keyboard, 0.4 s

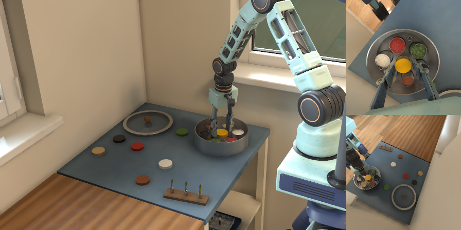R 149 925 1596, -3 100 6, -86 1 -52, 57. Base. Camera 990, -2 47 88, 100 5 0

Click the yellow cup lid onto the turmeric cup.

> r11 x23
